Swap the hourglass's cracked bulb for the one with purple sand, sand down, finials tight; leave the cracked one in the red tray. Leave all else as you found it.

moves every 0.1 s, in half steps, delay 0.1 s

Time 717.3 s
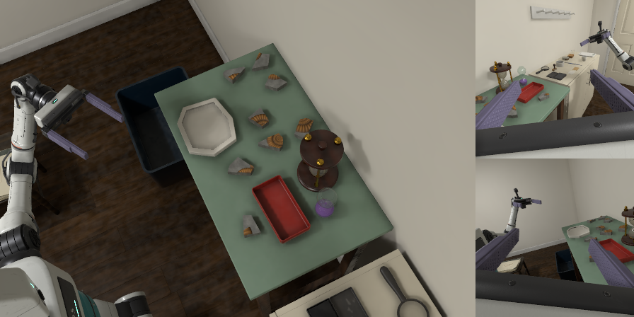C564 R478767275464507593587538531128e450812191 L393762396583512446448486416128e309816400

hold
R500496500 L500496500
R500486500e500486500 L500486500e500486500
R500474500e500472500 L500474500e500474500
R498462499e500462500 L500462500e500462500
R500454500e502456501 L500454500e499454502
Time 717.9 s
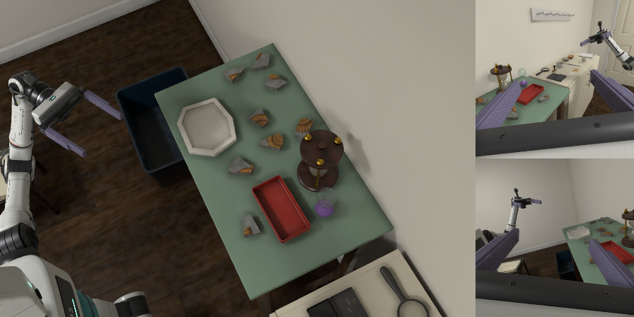C564 R478761275464507593587538531128e450806191 L393756396583512446448486416128e309811401

R500450500e503454503 L500450500e499452502
R500452500e501456503 L500452500e499454502
R500458500e500458500 L500458500e500458500
R500460500e499460497 L500460500e500462500
R500464500e499462497 L500464500e500464500
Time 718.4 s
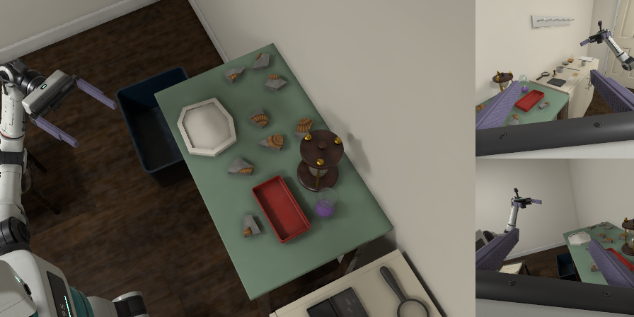C564 R478749275464507593587538531128e451796191 L393745396583512446448486416128e309800401

R500464500e500464500 L500464500e500464500
R500462500e499464502 L500462500e500464500
R500462500e500462500 L500462500e500462500
R500464500e498462499 L500464500e501464498
R500462500e500460500 L500462500e501462498
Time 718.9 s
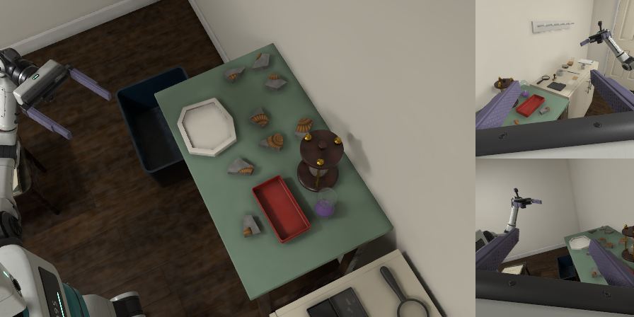C564 R478739275464507593587538531128e451786191 L393734396583512446448486416128e309790401

R500460500e500458500 L500460500e500460500
R500464500e498462499 L500464500e501464498
R500474500e497470497 L500474500e499472496
hold
R500498500 L500498500
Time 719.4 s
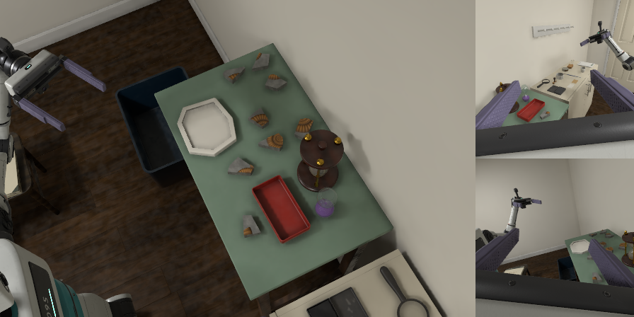C564 R478730275464507593587538531128e450775191 L393725396583512446448486416128e309780400

hold
hold
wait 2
L502500501
L504502501
L510506501499500502500e508502501
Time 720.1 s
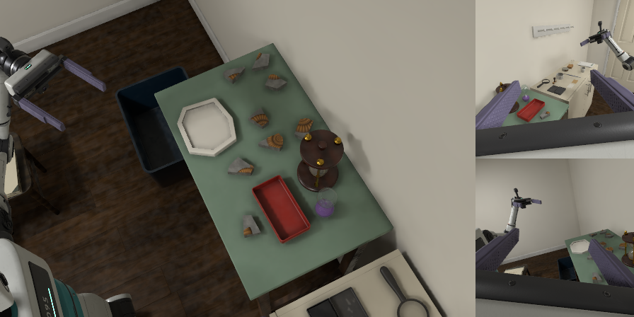C564 R478730275464507593587538531128e450775191 L394726396583512446448486416128e309780400

L518510502497500503500e514504503
L525514502497502503500e518506504
L531518503497502503500e521506506
L538520501498502506500e524508504
L545524499497502508500e528506506
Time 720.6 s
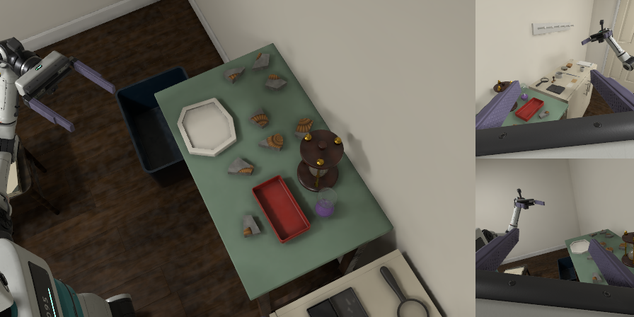C564 R478730275464507593587538531128e450775191 L399729396583513445447483417128e313781401

L550526497497502508500e531504507
L556528492499504508500e533502508
L560530487499504508500e542500509
L564530482500504511500e544502507
L567532479504504512500e545494510
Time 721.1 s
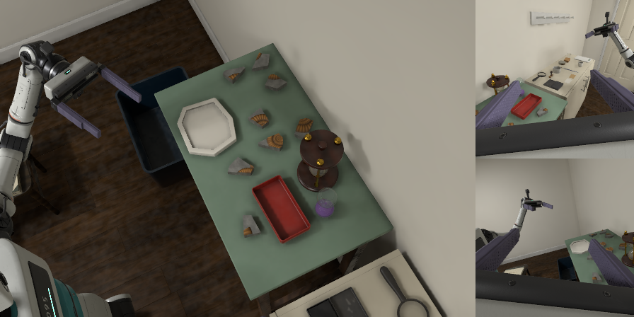C564 R478730275464507593587538531128e450775191 L414736394579518442446478419128e322781403

L569532474506506513500e547488511
L568532469509506512500e548488509
L567532467510504512500
L565532466512504513500
L562530465515504512500e545476505
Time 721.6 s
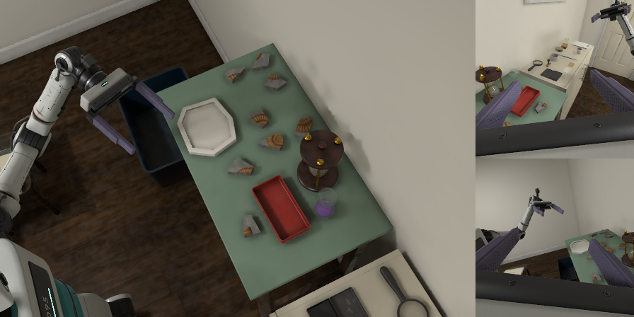C564 R478730275464507593587538531128e450775191 L432745386573532439444476421128e336778406

L559530466517504512500e540472506
L553530470517502511500e538470505
L548528473519502511500e535468504
L543526475520502509500e533464503
L538524482520500509500e527470501
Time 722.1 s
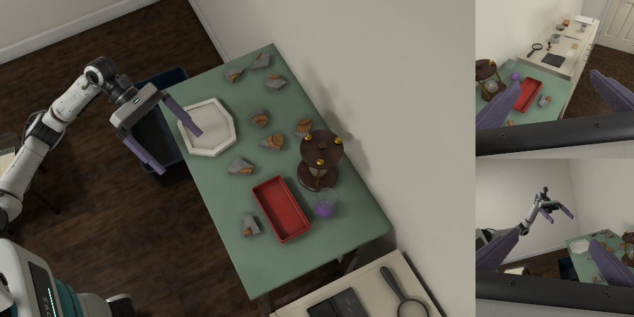C564 R478730275464507593587538531128e450775191 L448754377565550443443483420128e348770407

L533524486520498509500e525470501
L527520490519500507500e521470501
L523516495517500506500e517474500
L520514499515498505500e515476499
L515512499513498505500e511478500
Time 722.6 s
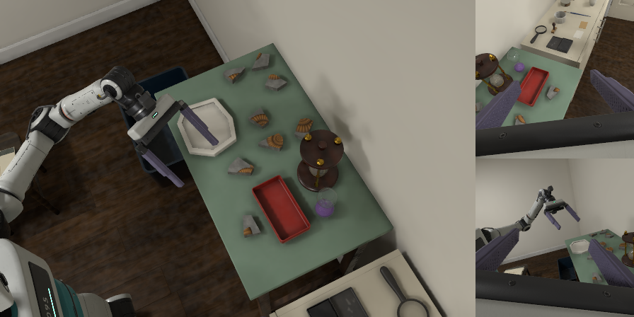C564 R478730275464507593587538531128e450775191 L457760373561564454444494418128e355761407

L511508500510500501500e506482500
L508506501508500501500e504490499
Le504494499
hold
hold
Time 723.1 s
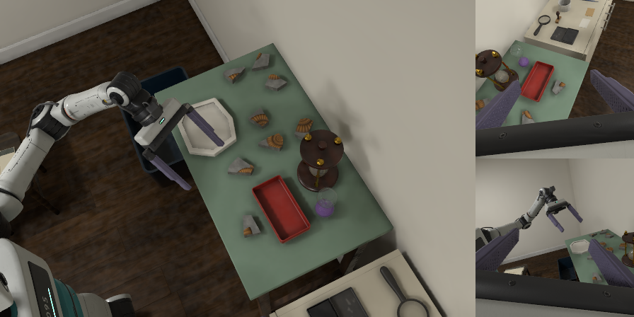C564 R478730275464507593587538531128e450775191 L460762373559570460444500417128e358757407

hold
B504500500
B514500500
B528500500
B542500500
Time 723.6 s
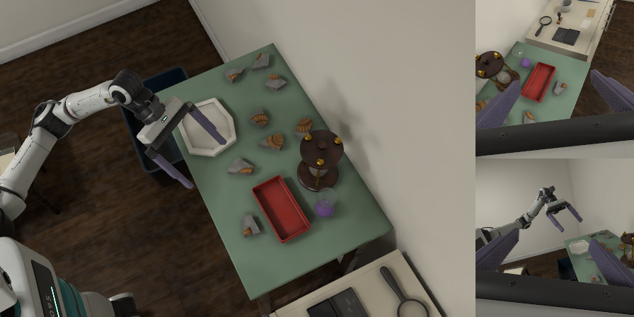C564 R481730276464507593587538531128e452775192 L463762375560569460444500417128e360757408

B552500500
B557500500
B557500500
B553500500
B545500500
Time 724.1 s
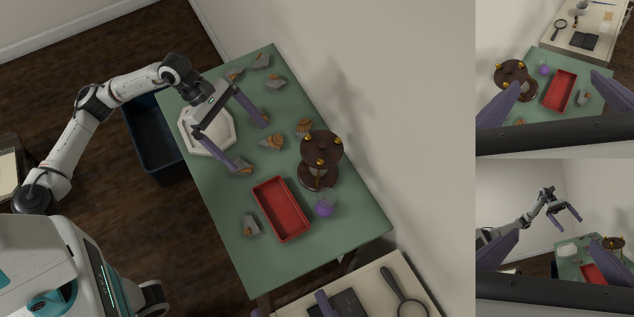C564 R509730288464507593587539531128e478775203 L490762387560570460444500417128e385757419

B533500500
B519500500
hold
hold
B500500500
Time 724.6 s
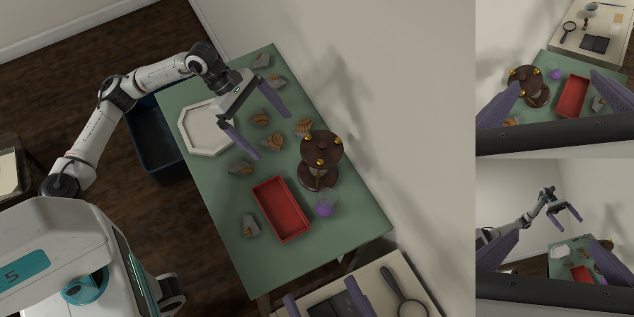C564 R520730293464507593587539531128e492775209 L502762392559570460444500417128e400757425

B503500500
B504500500
B505500500
B506500500
B506500500
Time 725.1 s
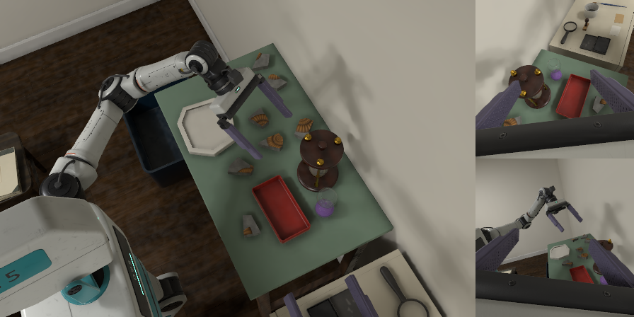C564 R521730294464507593587538531128e493775210 L503762392560570460444500417128e401757426

B507500500
B508500500
B508500500
B508500500
B509500500
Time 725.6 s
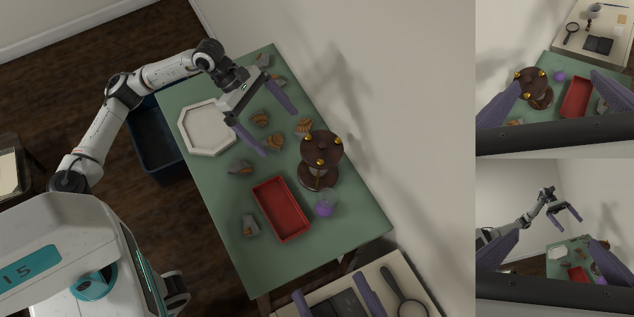C564 R526730296464507593587538531128e498775212 L507762394560570460444500417128e405757428

B510500500
B510500500
B510500500
B510500500
B510500500
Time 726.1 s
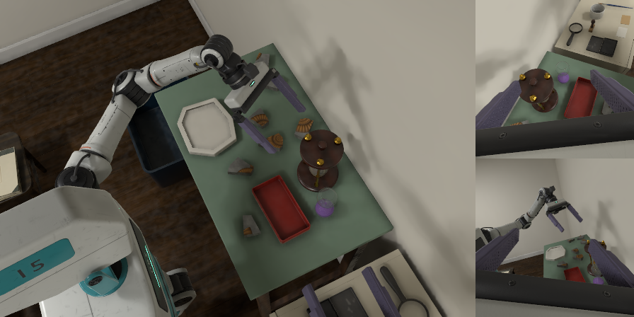C564 R530730298464507593587538531128e502775213 L512762396560570460444500417128e409757429

B511500500
B511500500
B510500500
B510500500
B510500500
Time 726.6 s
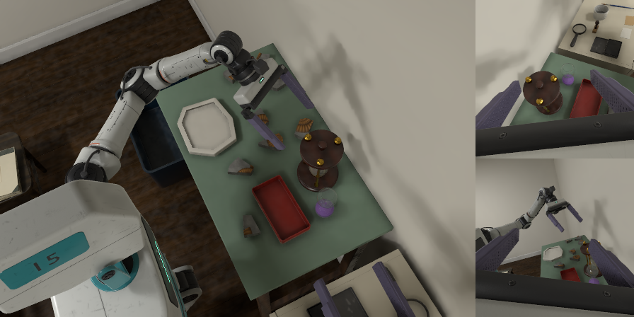C564 R535730300464507593587538531128e507775216 L517762399560570460444500417128e415757432

B510500500
B509500500
B508500500
B508500500
B508500500
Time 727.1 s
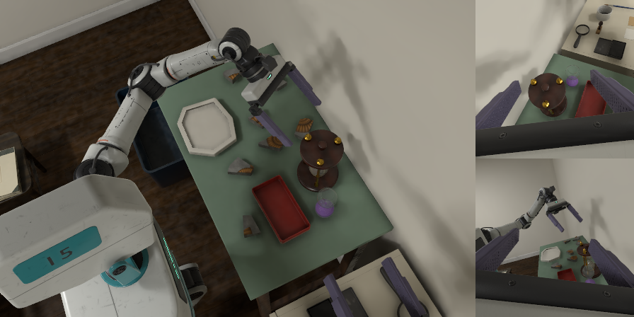C564 R540730302464507593587538531128e512775218 L522762401560570460444500417128e419757434

B507500500
B506500500
B505500500
B504500500
B503500500
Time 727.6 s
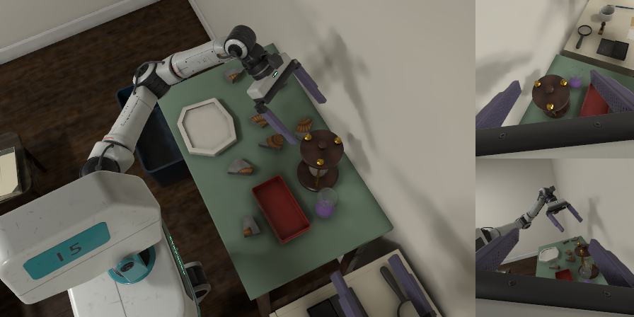C564 R543730304464507593587538531128e515775219 L525762402560570460444500417128e423757435

B503500500
hold
hold
hold
hold
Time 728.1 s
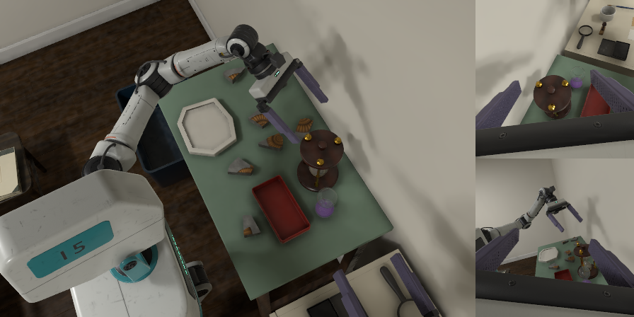C564 R544730304464507593587538531128e516775220 L526762402560570460444500417128e424757436

hold
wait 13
L508526503500500500460
L513554507500500500460
L517574511498498499460
L521582512499498497460
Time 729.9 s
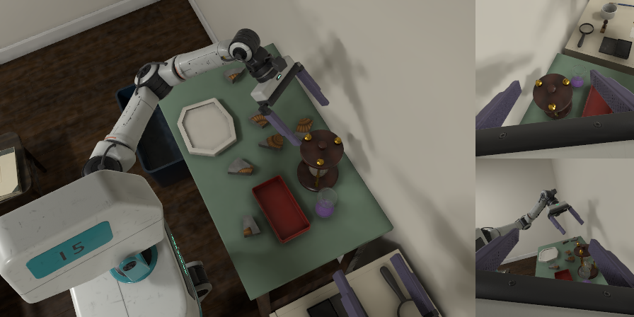C564 R544730304464507593587538531128e516775220 L527768403559570460444500417117e423760436

L518574509501500498460
L513556507501500498460
L508530503500498500479
hold
L500500500500500500500
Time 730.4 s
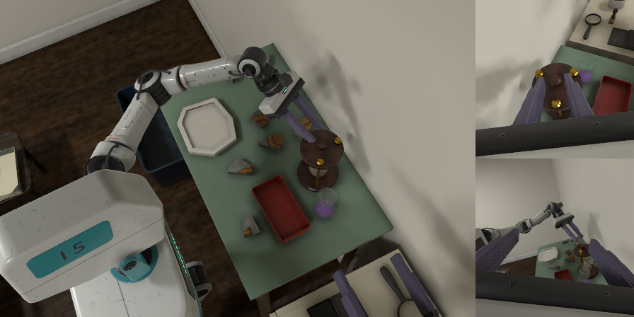C564 R544730304464507593587538531128e516775220 L531785405561569460445500416035e421767435

hold
hold
L512524491
L522546485
L526554482
L524546487
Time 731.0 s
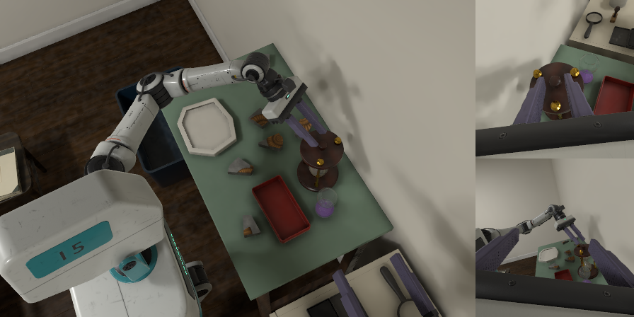C564 R544730304464507593587538531128e516775220 L534790403561569460445500416035e422769434

L513528492
hold
hold
hold
L500500500500500500465
hold
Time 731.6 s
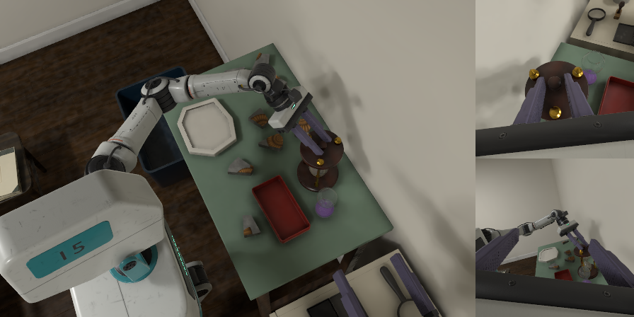C564 R544730304464507593587538531128e516775220 L537796401561569460445500416035e424772433

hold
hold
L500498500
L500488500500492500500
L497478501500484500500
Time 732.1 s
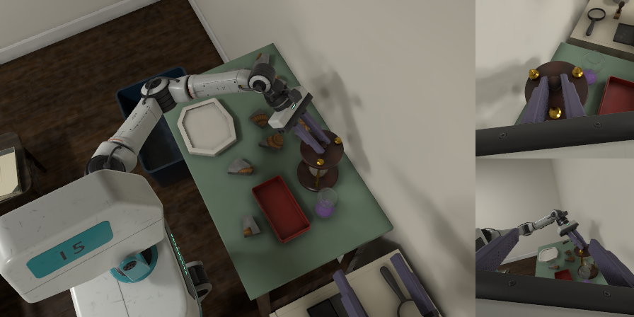C564 R544730304464507593587538531128e516775220 L537796401561569461446500416022e424772433

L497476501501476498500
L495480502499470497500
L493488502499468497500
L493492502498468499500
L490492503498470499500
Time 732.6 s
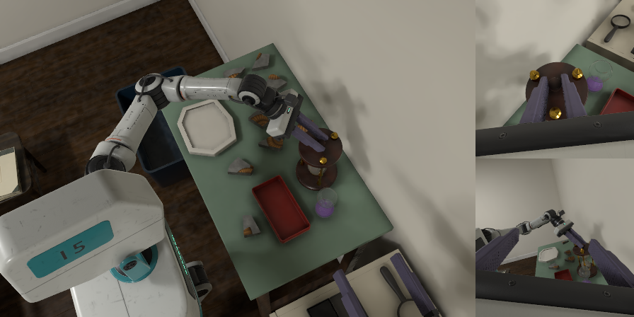C564 R544730304464507593587538531128e516775220 L536793402569569479470501405025e420770435

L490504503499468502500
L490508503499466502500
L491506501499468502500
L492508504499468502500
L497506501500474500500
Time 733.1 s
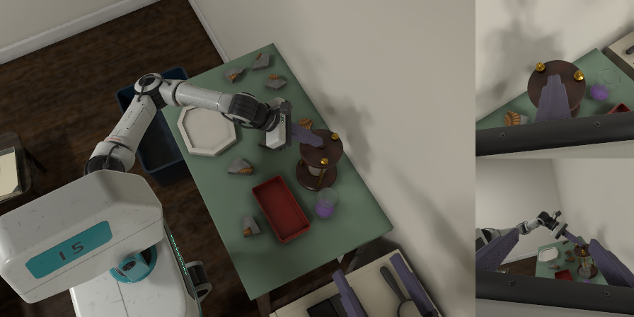C564 R544730304464507593587538531128e516775220 L533792403573569500500500400000e420770435

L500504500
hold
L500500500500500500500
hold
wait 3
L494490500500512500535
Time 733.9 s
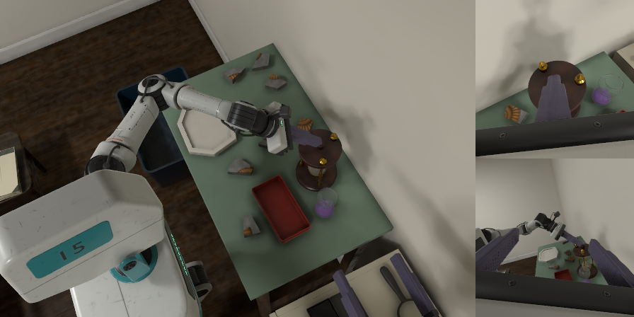C564 R544730304464507593587538531128e516775220 L533792403573568507509500400000e422770434

L489480500499524502500
L494482504499540502500
L502492505499554502500
L504498506500560500500
L504498506500556500500
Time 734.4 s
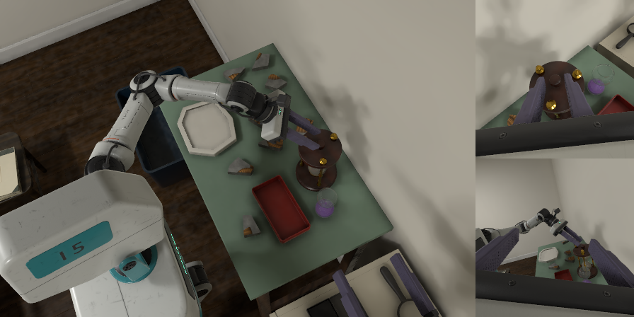C564 R544730304464507593587538531128e516775220 L532789404570569482475500403035e417768436

L502498501500534500500
L501498498501512498500
hold
hold
L508516494
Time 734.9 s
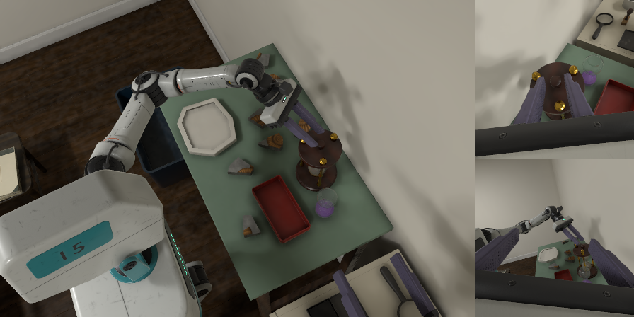C564 R544730304464507593587538531128e516775220 L532789404565569467455500411035e418768436

L519532490
L521536488
L516532491
L508518494
hold
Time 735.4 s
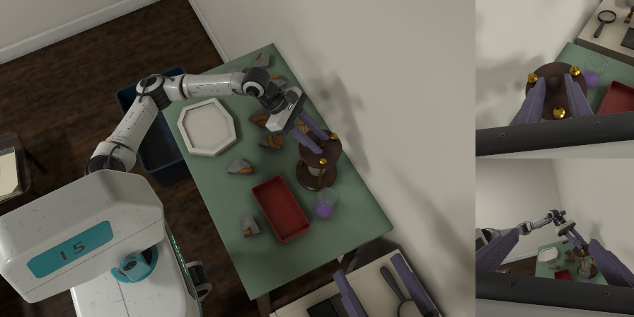C564 R544730304464507593587538531128e516775220 L536796402565569467455500411035e421771434

hold
L499500502500500500465
hold
hold
hold
hold
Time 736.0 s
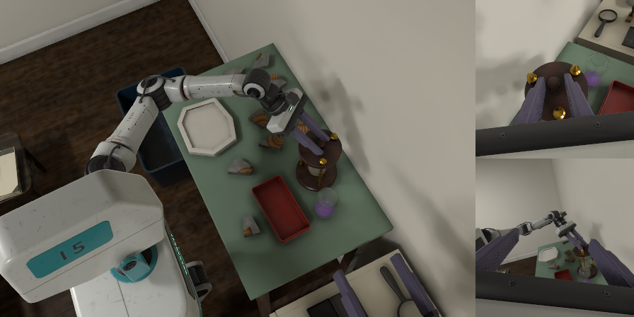C564 R544730304464507593587538531128e516775220 L536796402565569467455500411027e421771434

hold
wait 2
L500492500500492500500
L497484501500484500500
L496482501500476500500
L494482500499470497500
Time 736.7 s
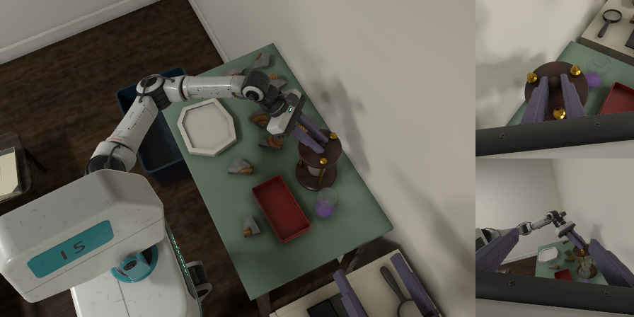C564 R544730304464507593587539531128e516775220 L536796402566570472460500408022e420771434

L491488501499468497500
L490488503498470499500
L490490503498470499500
L491492501499470497500
L489496500499468497500
